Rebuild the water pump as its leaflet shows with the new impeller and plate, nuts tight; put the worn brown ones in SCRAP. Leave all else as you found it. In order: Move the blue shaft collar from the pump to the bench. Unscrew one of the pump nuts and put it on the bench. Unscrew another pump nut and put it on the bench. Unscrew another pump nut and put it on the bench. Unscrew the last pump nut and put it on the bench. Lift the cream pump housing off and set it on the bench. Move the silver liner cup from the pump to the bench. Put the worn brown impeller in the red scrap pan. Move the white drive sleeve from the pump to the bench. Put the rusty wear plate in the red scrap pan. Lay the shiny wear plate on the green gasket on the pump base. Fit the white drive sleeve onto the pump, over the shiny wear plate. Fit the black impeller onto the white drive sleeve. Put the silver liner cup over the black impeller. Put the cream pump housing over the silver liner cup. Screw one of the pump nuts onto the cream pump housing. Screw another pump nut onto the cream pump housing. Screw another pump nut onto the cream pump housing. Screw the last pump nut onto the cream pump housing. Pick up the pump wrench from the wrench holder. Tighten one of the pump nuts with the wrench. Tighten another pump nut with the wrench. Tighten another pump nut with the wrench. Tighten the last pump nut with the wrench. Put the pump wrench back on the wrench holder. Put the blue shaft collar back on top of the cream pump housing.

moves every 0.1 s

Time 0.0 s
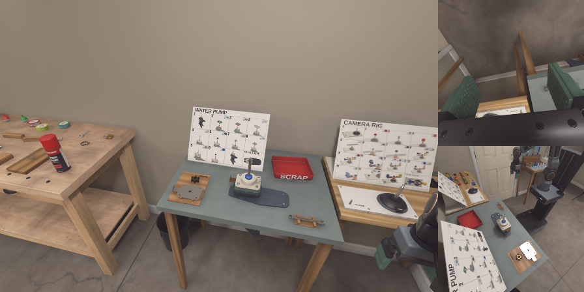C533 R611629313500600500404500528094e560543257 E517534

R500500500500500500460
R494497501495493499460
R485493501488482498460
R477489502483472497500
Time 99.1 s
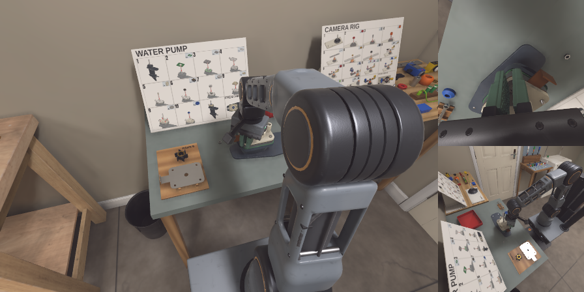C548 R523624363499600500408499538009e532538287 E486549

R507500499500442499500
R506500500500450499500
R505500501500464500510
R502500500500483500506
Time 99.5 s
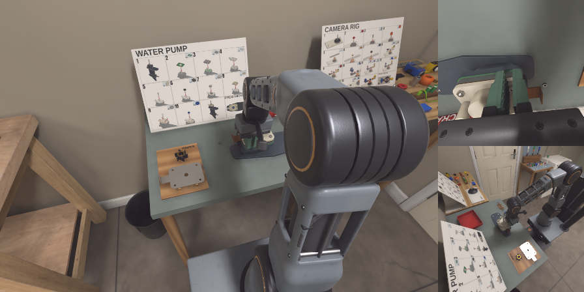C548 R526624362500600500405500468009e532537287 E486549

hold
hold
R499500500500513500500
R496500500500537500500
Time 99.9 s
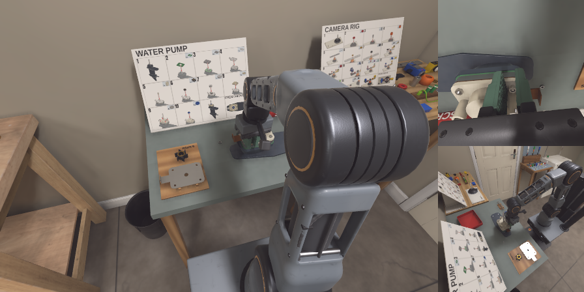C548 R526624362500600500404500471015e532537287 E486549

R493500500500555500500
R492500501500561500500
R493500503500561500500
R494500504500561500500
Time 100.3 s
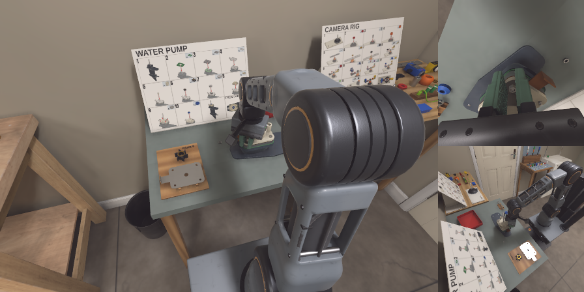C548 R523624363500600500414500551015e532538288 E486549

R495500505500561500500
R496499506500562501500
R498499507500558501500
R499500506500551500500
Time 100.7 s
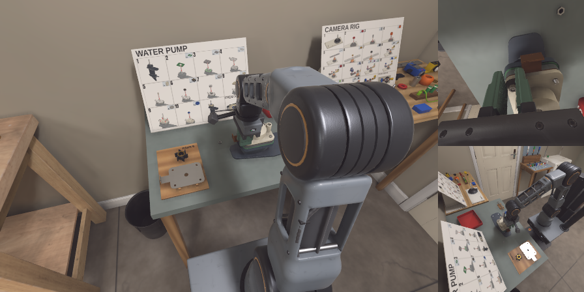C548 R521624365500600500483500599015e531538290 E486549

R500501504500536500485
R500500502500517500500
hold
hold
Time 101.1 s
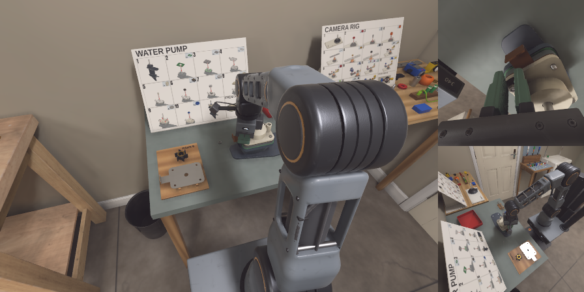C548 R521624366500600500516500599010e531538291 E486549

hold
R500500500500500500500
R500500498500487500500
R500500495500463500500
